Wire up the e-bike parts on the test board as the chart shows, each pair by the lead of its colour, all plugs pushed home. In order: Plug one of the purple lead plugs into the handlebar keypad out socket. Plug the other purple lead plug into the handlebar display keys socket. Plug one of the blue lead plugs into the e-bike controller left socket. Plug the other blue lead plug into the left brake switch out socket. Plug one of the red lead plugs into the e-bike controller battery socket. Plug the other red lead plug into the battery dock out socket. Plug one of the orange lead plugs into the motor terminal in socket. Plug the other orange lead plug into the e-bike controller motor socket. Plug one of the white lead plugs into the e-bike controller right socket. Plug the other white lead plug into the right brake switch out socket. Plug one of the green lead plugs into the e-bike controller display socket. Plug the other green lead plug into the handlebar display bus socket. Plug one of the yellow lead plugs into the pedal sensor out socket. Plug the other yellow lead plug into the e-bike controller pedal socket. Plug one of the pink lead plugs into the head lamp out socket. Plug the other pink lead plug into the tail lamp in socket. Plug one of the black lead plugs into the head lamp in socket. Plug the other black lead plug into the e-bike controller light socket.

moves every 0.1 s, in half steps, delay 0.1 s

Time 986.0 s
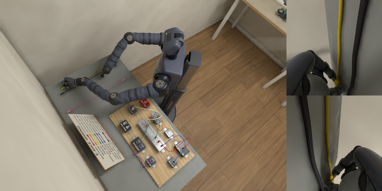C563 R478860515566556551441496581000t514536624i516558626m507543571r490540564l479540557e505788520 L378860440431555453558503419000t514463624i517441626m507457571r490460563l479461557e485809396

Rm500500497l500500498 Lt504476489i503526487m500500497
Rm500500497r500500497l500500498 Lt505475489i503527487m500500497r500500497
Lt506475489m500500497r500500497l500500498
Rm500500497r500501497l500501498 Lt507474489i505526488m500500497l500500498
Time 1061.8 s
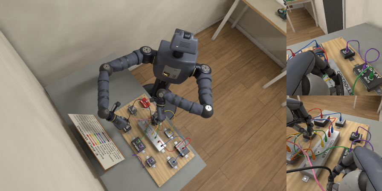C563 R509823361537583541569505428000t514536624i516558626m507544565r490541558l480538554e469781435 L554823359457584468448505585000t514462624i517441625m506455562r490458557l480462554e636779369

R503562482499496498500 L497564484
R501550489 L497550491
R501532496 L496532495
R500516500 L500518500
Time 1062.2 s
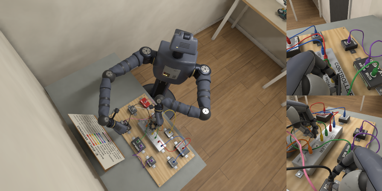C563 R509835357537582543573503432000t514536624i516558626m507544565r490541558l480538554e473789429 L553836355453583468442499582000t514462624i517441625m506455562r490458557l480462554e636788369

R500504500
hold
hold
hold
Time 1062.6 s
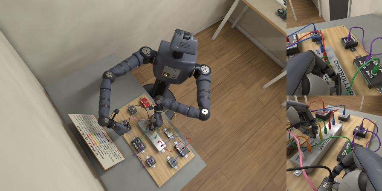C563 R509837357537583543573503432000t514536624i516558626m507544565r490541558l480538554e473790429 L553839355453583468442499582000t514462624i517441625m506455562r490458557l480462554e636790369

hold
hold
R501508502498498501500 L500510500
R503518501497498499500 L500520500503500501500
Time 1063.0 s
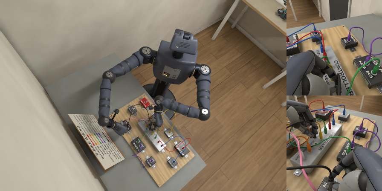C563 R509837357537583543573503432000t514536624i516558626m507544565r490541558l480538554e473790429 L553839355453583468442499582000t514462624i517441625m506455562r490458557l480462554e636790369

R503524501 L500524500
R500524500497500499500 L499522498501500502500
R500518500 L500520500
R501514502 L500516500
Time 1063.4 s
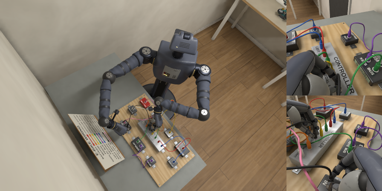C563 R509842357537583542574501432000t514536624i516558626m507544565r490541558l480538554e473792429 L553843355453583469442498582000t514462624i517441625m506455562r490458557l480462554e636793369

R501512502 L500512500
R498512501 L500510500
L500510500
hold
